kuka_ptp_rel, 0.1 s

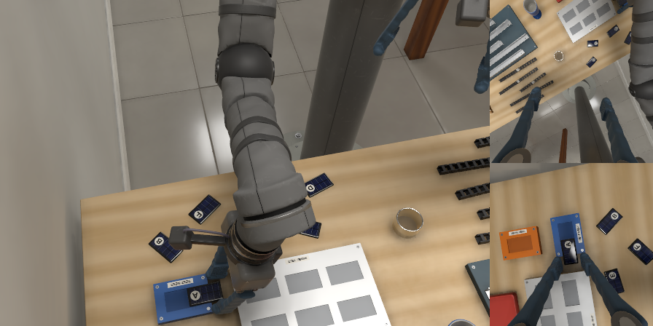R joints 39 3 -8 76 112 146 19, 624 -281 19, 6 -27 -96, -97 -23 0, 39. L joints 109 19 -90 111 -106 108 -150, 395 -2 285, 0 0 -100, -46 -89 0, 124. Camera 877 -246 766, -54 0 -84, -2 100 1

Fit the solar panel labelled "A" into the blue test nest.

R: PTP_REL {A1 0.24, A2 0.77, A3 -0.84, A4 0.04, A5 -0.28, A6 0.05, A7 0.01}
